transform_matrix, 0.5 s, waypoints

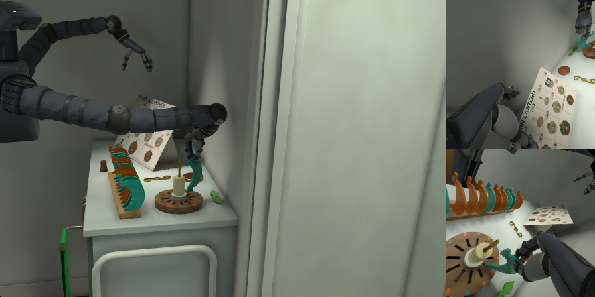R 616 -366 1107, 12 10 -99, -30 95 6, 2, tips 15 38 124, 24 54 126, 6 55 125, -10 43 56, -22 42 51. L 579 220 1362, 1 0 -100, -87 50 -1, 96, tips 15 12 123, 21 -106 124, 4 -106 125, -13 -107 122, -28 -104 102. Base. Camera -3 -1717 1592, 46 84 -28, 88 -46 5
right matrix: -0.948 -0.297 0.115 0.616 -0.287 0.953 0.095 -0.366 -0.138 0.057 -0.989 1.107; gripper: 0.002; thumb: 0.015 0.038 0.124; index: 0.024 0.054 0.126; middle: 0.006 0.055 0.125; ring: -0.010 0.043 0.056; little: -0.022 0.042 0.051
left matrix: -0.500 -0.866 0.007 0.579 -0.866 0.500 -0.001 0.220 -0.003 -0.006 -1.000 1.362; gripper: 0.096; thumb: 0.015 0.012 0.123; index: 0.021 -0.106 0.124; middle: 0.004 -0.106 0.125; ring: -0.013 -0.107 0.122; little: -0.028 -0.104 0.102
base: 0.000 0.000 0.000

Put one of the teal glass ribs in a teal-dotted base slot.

right matrix: -0.948 -0.296 0.115 0.615 -0.286 0.954 0.094 -0.362 -0.137 0.056 -0.989 1.097; gripper: 0.000; thumb: 0.016 0.048 0.121; index: 0.023 0.049 0.124; middle: 0.005 0.050 0.123; little: -0.021 0.042 0.051
